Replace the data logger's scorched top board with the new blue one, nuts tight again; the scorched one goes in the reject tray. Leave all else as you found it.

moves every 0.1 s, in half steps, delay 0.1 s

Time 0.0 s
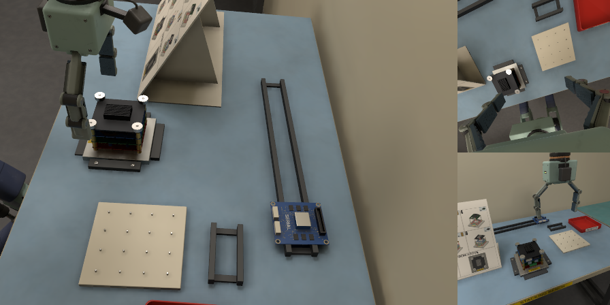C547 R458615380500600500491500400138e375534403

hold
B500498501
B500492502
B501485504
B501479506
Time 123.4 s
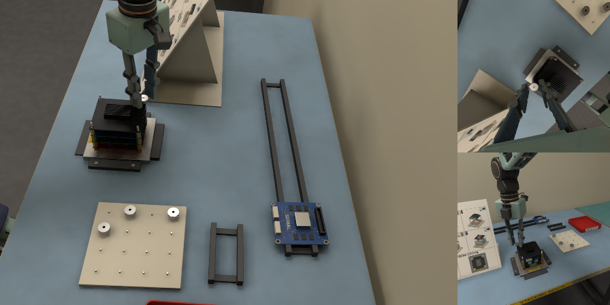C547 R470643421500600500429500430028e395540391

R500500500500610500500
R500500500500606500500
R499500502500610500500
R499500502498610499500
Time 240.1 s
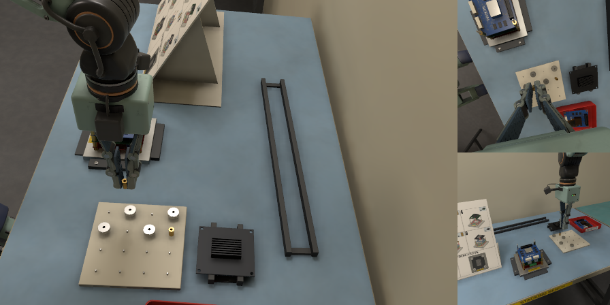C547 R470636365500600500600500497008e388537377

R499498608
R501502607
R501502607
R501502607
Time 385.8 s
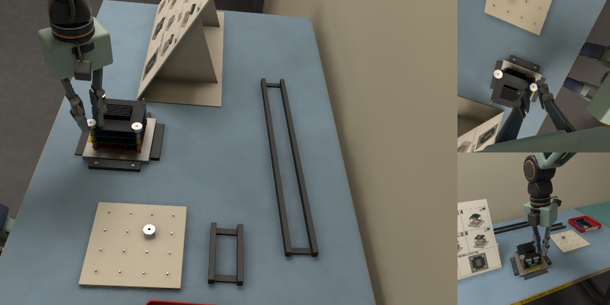C547 R448644402500600500417500445017e373534381

R500500500500520500500
R500500500500522500500
R500500500500498500500
hold
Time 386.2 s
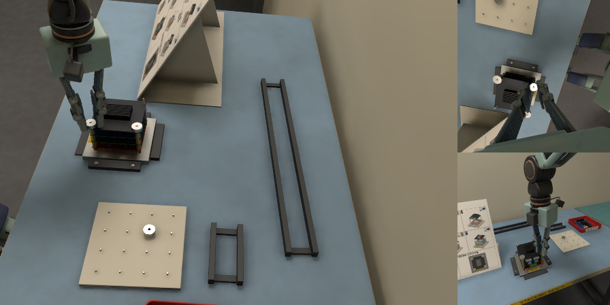C547 R448644402500600500409500459017e373534381

hold
R500500500500498500500
hold
R500500500500500500511
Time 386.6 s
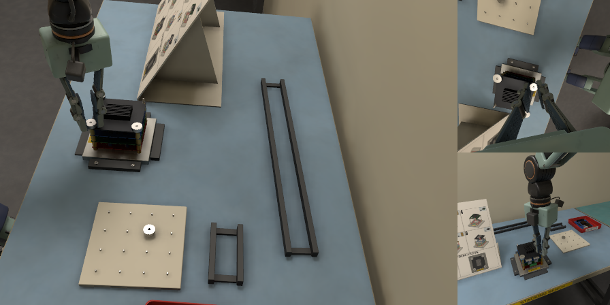C547 R448644402500600500411500454017e373534381

hold
hold
hold
R500498500
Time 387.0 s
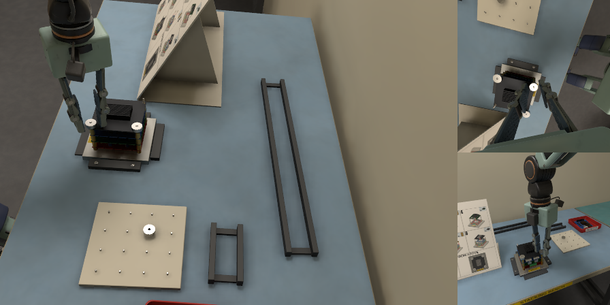C547 R448644402500600500411500454028e373534381

R500486500
R501472498500496500500
R511470486500478500500
R522478469500456500500
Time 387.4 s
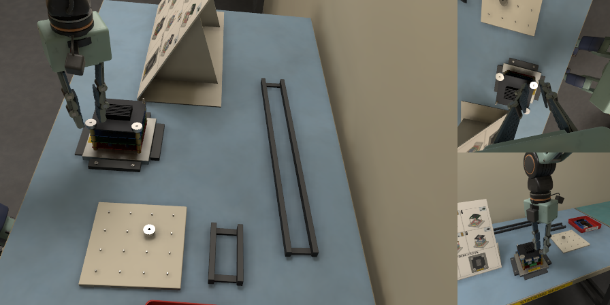C547 R448640401500600500413500451028e371533381

R534488450500434500500
R542496439500418500500
R545500436500410500500
R545502436500408500500
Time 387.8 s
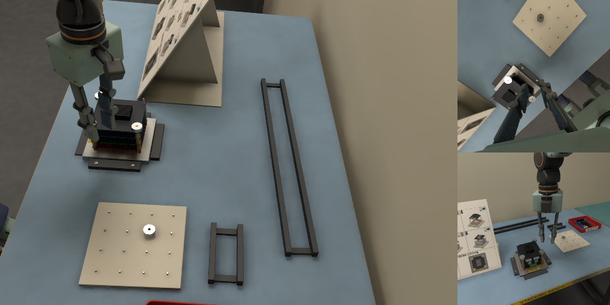C547 R456637390500600501450500414028e375534380

R543500437498410499500
R543500435498408499500
R543500435498408499500
R545500436500410500500
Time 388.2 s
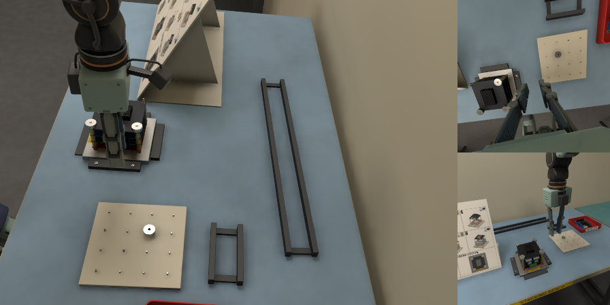C547 R466637375500600500517500401028e383535378

R543502437500408500500
R541506441498408499500
R536516447498410499500
R532528456498418499500
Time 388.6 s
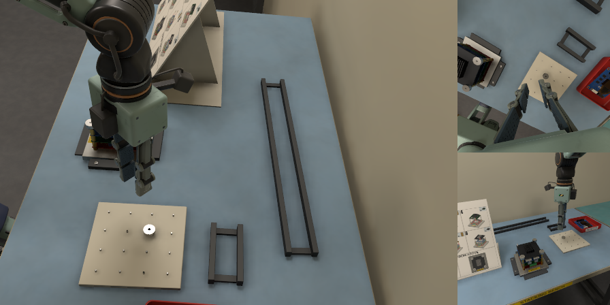C547 R475638362500600500576501435028e392538373

R524548466498448499500
R516562477
R508554486501496498500
R504534495
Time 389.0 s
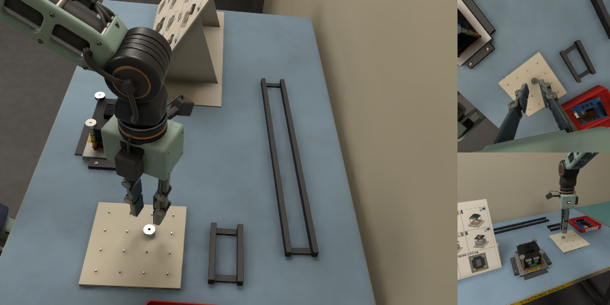C547 R479650355499600500593501462028e401542369

R500516500498500499500
R499508502
R500502500
hold
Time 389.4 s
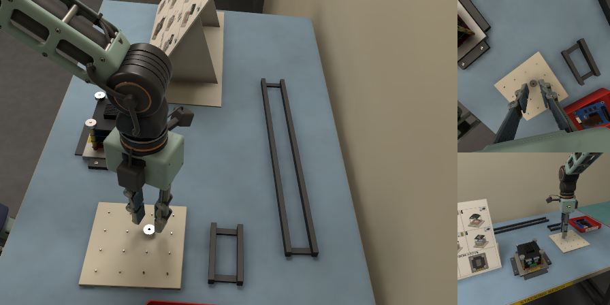C547 R480653355500600500593500463028e402543368

hold
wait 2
R497516500
R497530500
R498532499
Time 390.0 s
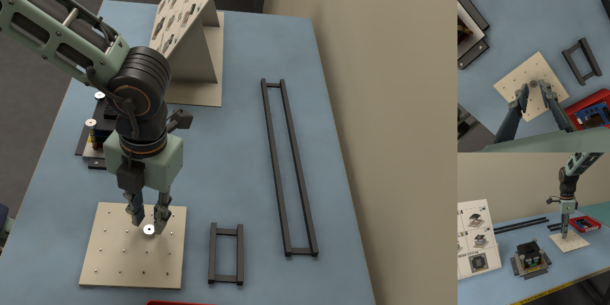C547 R479655355500600500593500463028e403544368

R500526500
R500516500
hold
hold
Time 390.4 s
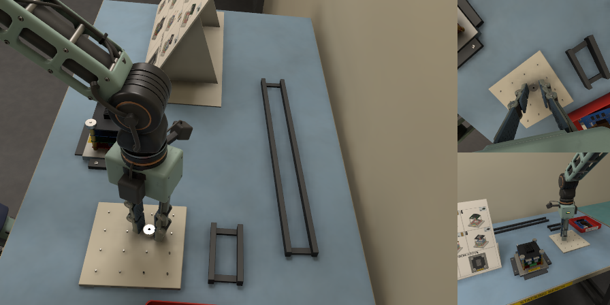C547 R479660355500600500593500463028e405545367

R500498500500500500481
hold
hold
hold
hold
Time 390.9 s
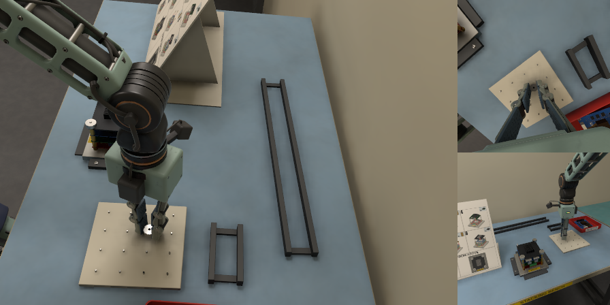C547 R479660355500600500593500463018e405545367

hold
hold
hold
R500486500
R500470500
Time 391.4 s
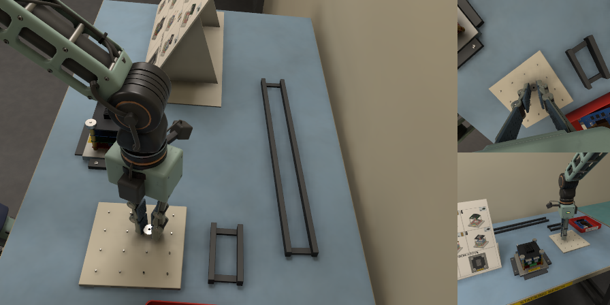C547 R479660355500600500593500463017e405545367

R500446500
R499428502
R497412513
R496410528500494500500
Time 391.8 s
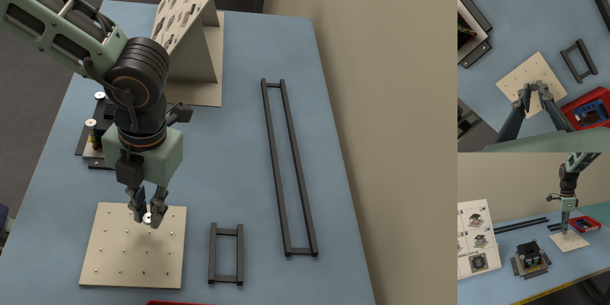C547 R479649355500600500593500463017e400542368

R494430546500462500500
R492458562502426501500
R490480578500408503500
R487492589499404502500
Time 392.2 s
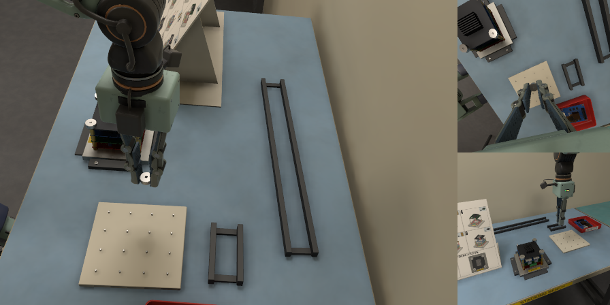C547 R478633364501600500600499491017e394539371

R485498597500402500500
R486500596503404500500
R486500596502404501500
R486500596502404501500
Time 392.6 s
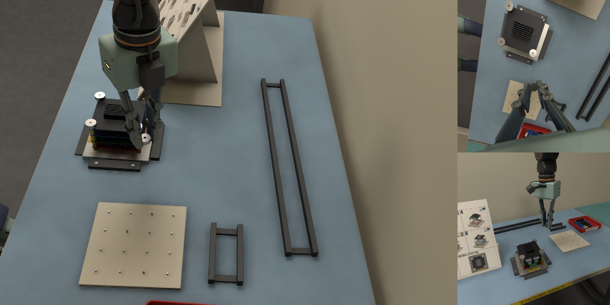C547 R475632385500600500579500561017e391538375

R487500599502404501500
R487500599501404498500
R487500591501410498500
R488500581502418501500
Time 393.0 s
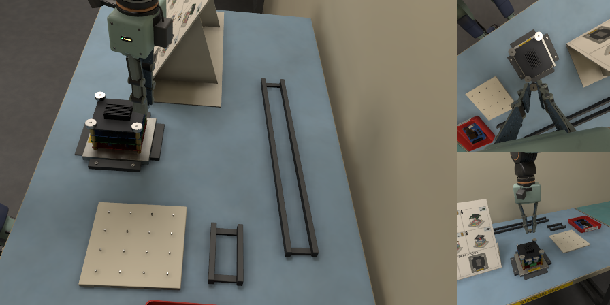C547 R472632407500600500518500598017e393539377

R491502557502440501500
R495504532500464500500
R498502516503484500500
hold
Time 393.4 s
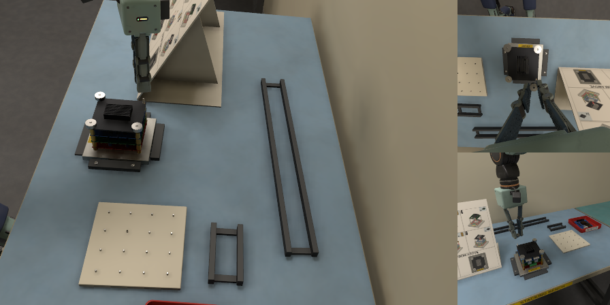C547 R471632419500600499473501596017e396540379

hold
R500500500
hold
hold
hold
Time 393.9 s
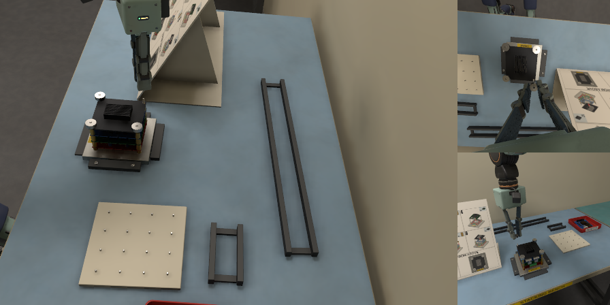C547 R470633421500600501469499595017e396540379

R500502500
R499504502
R497508500
R498510499
R500510500
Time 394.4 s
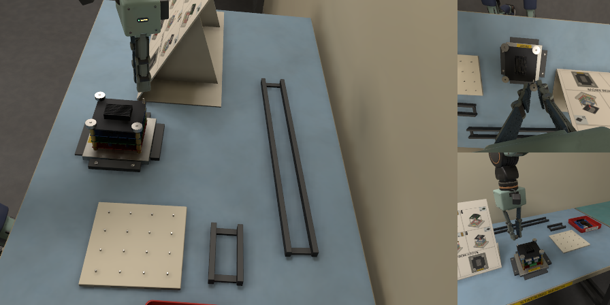C547 R470634421500600501469499595017e396540379

R500510500
R500510500
R500510500
R500512500
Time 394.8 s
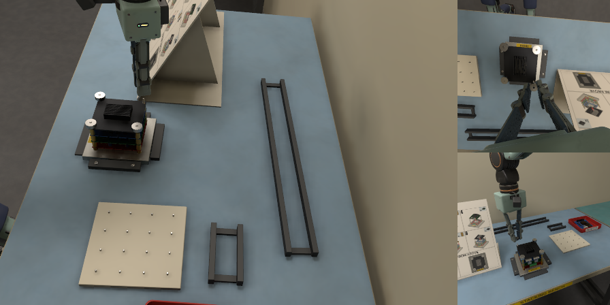C547 R470636421500600501469499595017e397540379

R500512500
R500510500
R500510500
R500510500498500499500
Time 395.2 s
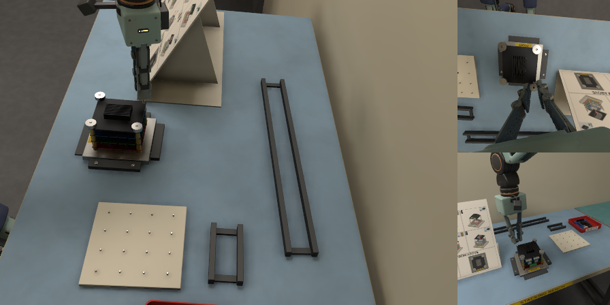C547 R470639421500600501469499595017e398541379

R500510500
R500510500
R500510500
R500510500
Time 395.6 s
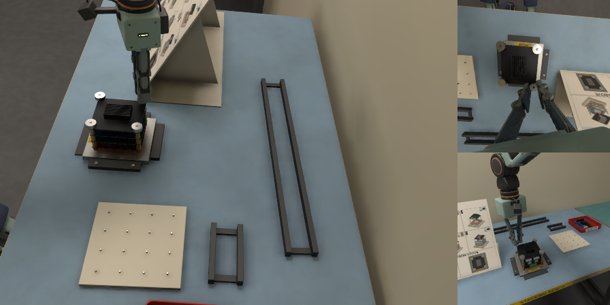C547 R470641421500600500469500595017e399541379

R500512500
R499510502
hold
hold
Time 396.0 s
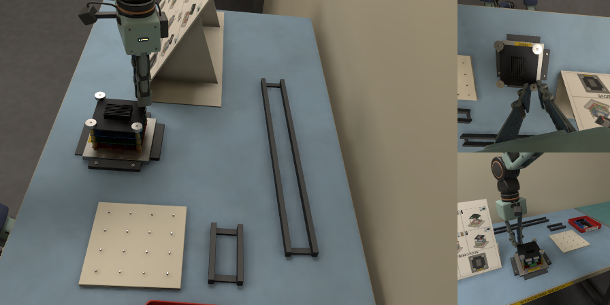C547 R470643421500600500470500595017e399541379

R500502500500528500500
R500502500500560500500
R500502500500582500500
R500502500500596500500
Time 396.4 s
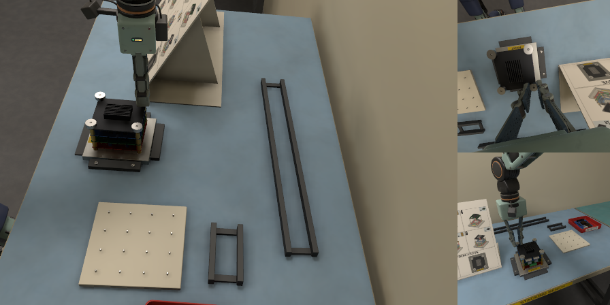C547 R470643421500600500499500600017e399541380

R500502500500602500500
R500502500500606500500
R500502500500606500500
R500502500500604500500
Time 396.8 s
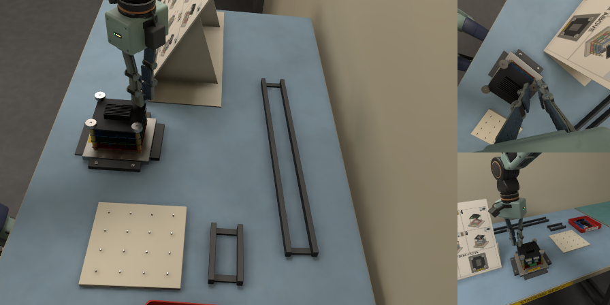C547 R470643421500600500562500579017e398541383

R500502500500604500500
R500502500500604500500
R500502500500604500500
R500502500500604500500
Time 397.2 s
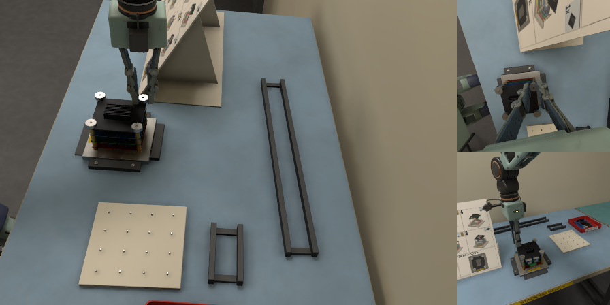C547 R470643421500600500600500502017e397541386

R500502500501604498500
R500502500501604498500
R500502500500604500500
R500502500500604500500
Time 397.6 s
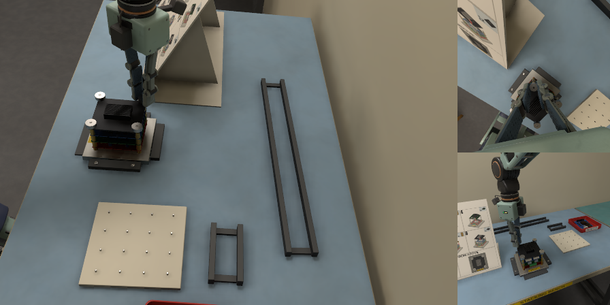C547 R470643421500600500571500430017e396540388

R500502500500604500500
R500502500500602500500
R499502502500602500500
R499502502500604500500
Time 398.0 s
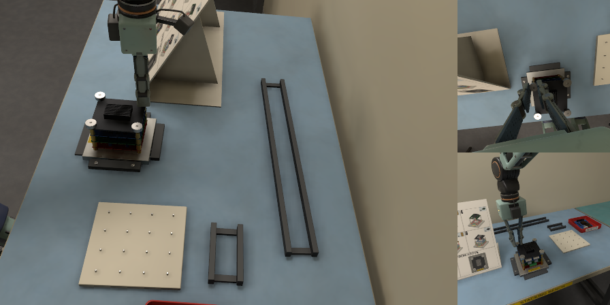C547 R470643421500600500500500400017e395540391

R499502502500602500500
R499502502500602500500
R499502502500602500500
R499502502500602500500
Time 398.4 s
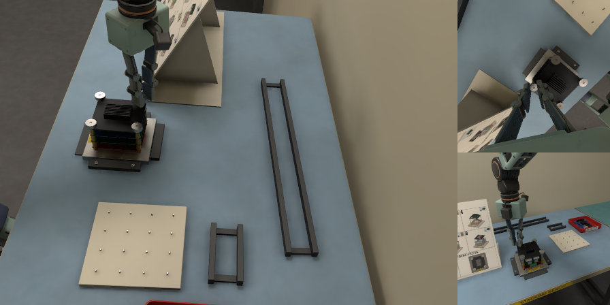C547 R470643421500600500429500430017e394540393

R499502502500602500500
R499502502500604500500
R499502502500606500500
R499502502500604500500
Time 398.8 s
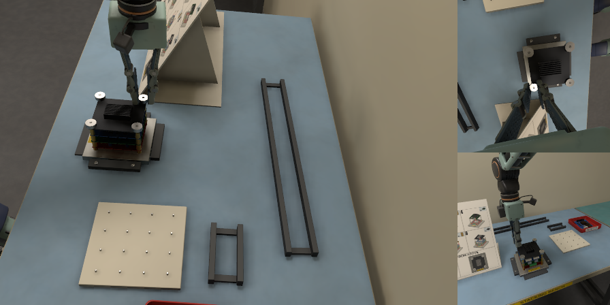C547 R470643421500600500400500501017e393540395

R499502502500602500500
R499502502500602500500
R499502502500590500500
R502502501500568500500
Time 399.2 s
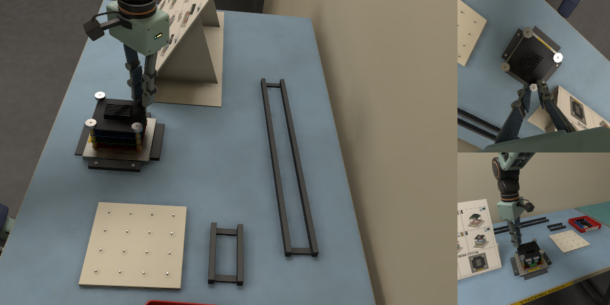C547 R470643421500600500423500564017e392541398

R502502501498540499500
hold
hold
hold
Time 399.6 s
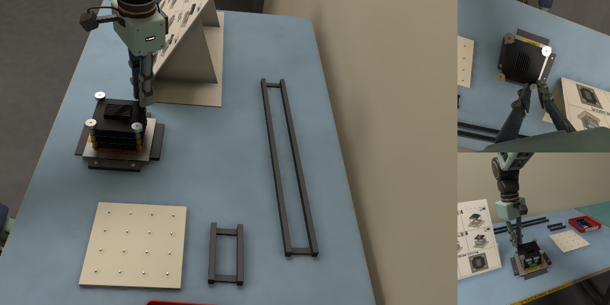C547 R470643421500600500448500586017e391541399

R500502500500468500511
R500500500500436500500
R502500501500412500500
R502500501500398500500
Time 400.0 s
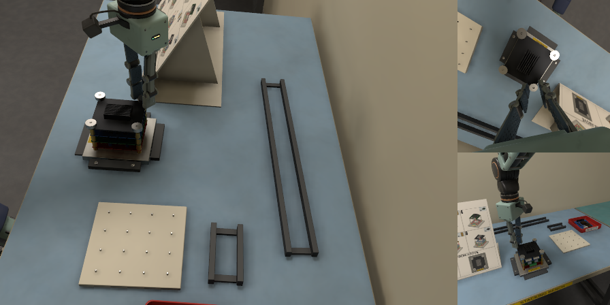C547 R470643421500600500430500571025e392541398

R501500498500392500500
R500500500500392500500
R500500500500392500500
R500500500500390500500
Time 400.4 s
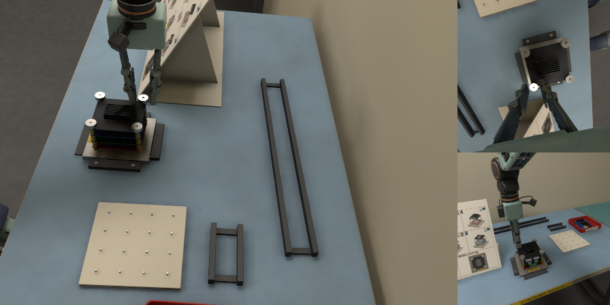C547 R470643421500600500401500489028e393540396

R500498500500392500500
R500498500499392502500
R500500500499392502500
R501502498502392501500
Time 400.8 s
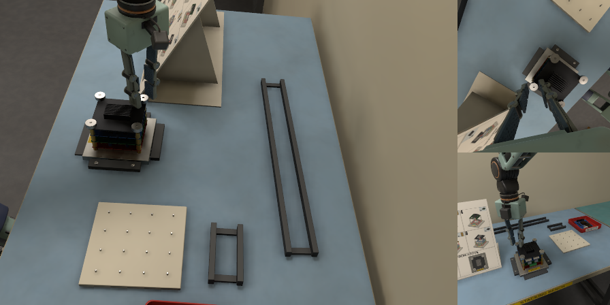C547 R470643421500600499442500419028e394540393

R500500500502392501500
R500500500500392500500
R500500500500390500500
R500500500500390500500
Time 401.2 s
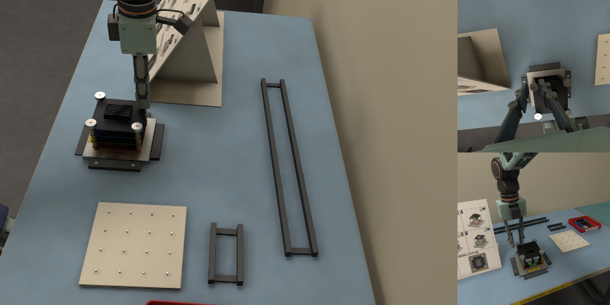C547 R470643421500600500520500402028e395540390

R500500500500390500500
R500500500500390500500
R500500500500392500500
R500500500500390500500e504500495
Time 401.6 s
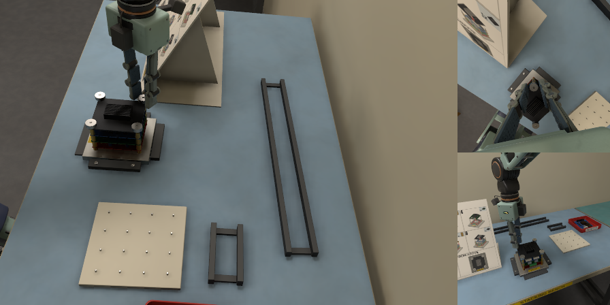C547 R470643421500600500586500450028e396540388

R500500500499392502500
R499500502500390500500
R500500500500392500500
R500500500500390500500
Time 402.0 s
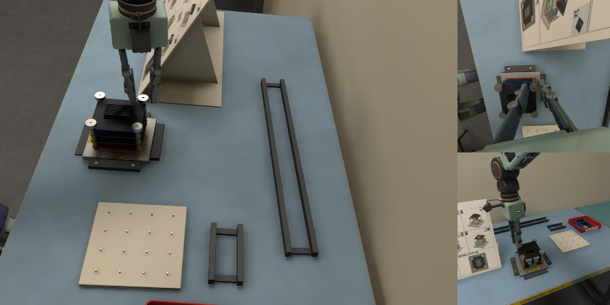C547 R470643421500600500596500529028e397540386

R500500500500390500500
R500500500500392500500
R500500500500392500500
R500500500500394500500
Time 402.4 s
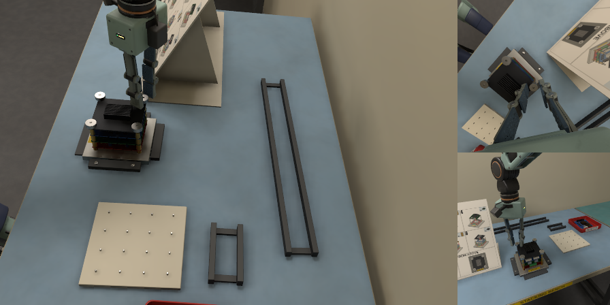C547 R470643421500600500542500591028e398541383

R500500500500410500500
R500500500500430500484
R500500500500488500500
R500500500500546500500
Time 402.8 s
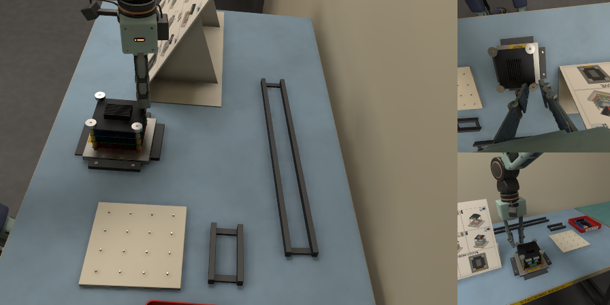C547 R470643421500600500485500599028e399541380

R500500500500582500500
R500500500500602500500
R500500500500608500500
R500500500500610500493
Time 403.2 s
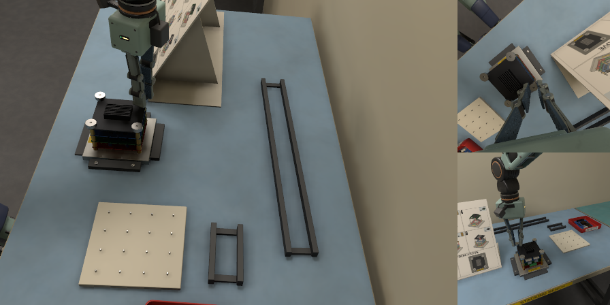C547 R470643421500600500548500588018e399541382

R500500500500608500504
R500500500500608500500
R500500500498608499500
R500500500498608499500
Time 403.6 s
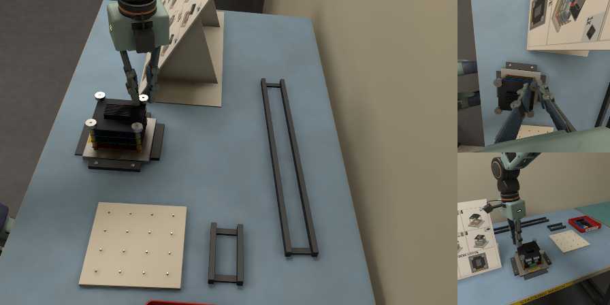C547 R470643421500600500597500524018e397541385

R500500500500610500500
R500500500501608498500
R500500500500608500500
R500500500500608500500
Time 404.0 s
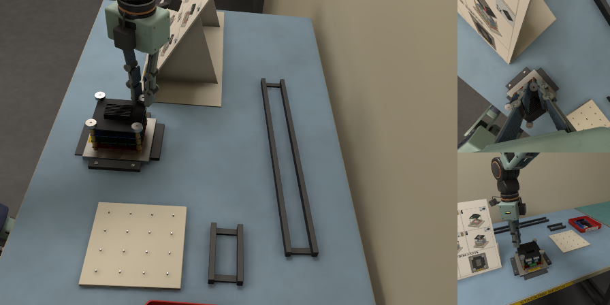C547 R470643421500600500583500445018e396540388

R500500500500610500500
R500500500500608500500
R500500500500610500500
R500500500500610500500
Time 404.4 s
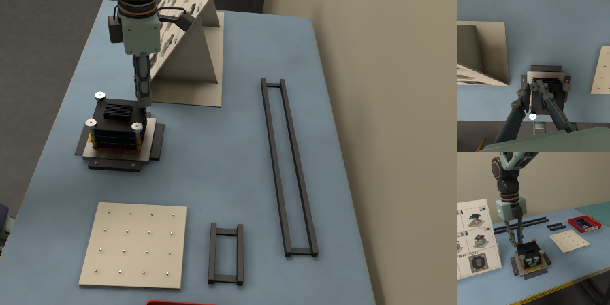C547 R470643421500600500515500401018e395540390

R500500500498612499500
R500500500498610499500
R500500500500610500500
R500500500500608500500
